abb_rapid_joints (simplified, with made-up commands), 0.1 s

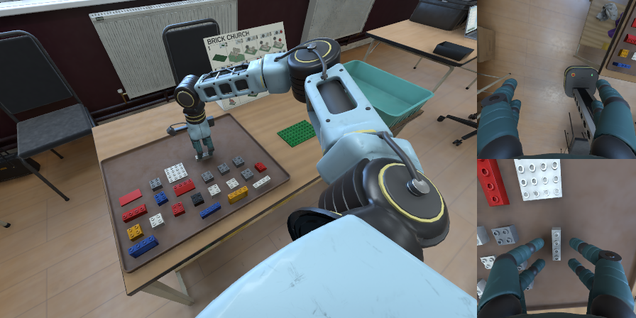R joints 101 47 -119 85 99 -70 52, 531 -287 55, 0 -1 -100, 95 -32 0, 36, tips 19 -26 131, 19 27 131, -19 27 131, -19 -26 131. L joints 141 71 -114 108 -68 108 -53, 397 339 314, 0 0 -100, 0 -100 0, 112, tips 19 66 131, 19 -66 131, -19 -66 131, -19 66 131. Torso joints 661. Head -44 50. Camera 109 -53 557, 46 -45 -77, -70 -72 0
T_ROB_R: MoveAbsJ [100.9,47.5,-118.6,84.5,99.4,-70.5,52.2], v10, fine, tool0;
T_ROB_R: g_MoveTo 36.3;
T_ROB_R: Set_thumb [18.6,-26.0,131.3];
T_ROB_R: Set_index [18.6,26.5,131.1];
T_ROB_R: Set_middle [-18.6,26.5,131.1];
T_ROB_R: Set_ring [-18.6,-26.4,131.0];
T_ROB_L: MoveAbsJ [141.2,71.3,-114.5,107.7,-67.5,108.4,-53.4], v10, fine, tool0;
T_ROB_L: g_MoveTo 111.7;
T_ROB_L: Set_thumb [18.6,66.1,131.0];
T_ROB_L: Set_index [18.6,-66.1,131.0];
T_ROB_L: Set_middle [-18.6,-66.1,131.0];
T_ROB_L: Set_ring [-18.6,66.1,131.0];
Set_torso [660.9];
Set_head [-44.1,50.0];

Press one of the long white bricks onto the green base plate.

T_ROB_R: MoveAbsJ [100.8,47.5,-118.6,84.4,99.4,-70.4,52.3], v10, fine, tool0;
T_ROB_R: g_MoveTo 36.1;
T_ROB_R: Set_thumb [18.6,-26.2,131.3];
T_ROB_R: Set_index [18.6,26.3,131.5];
T_ROB_R: Set_middle [-18.6,26.2,131.6];
T_ROB_R: Set_ring [-18.6,-26.0,131.5];
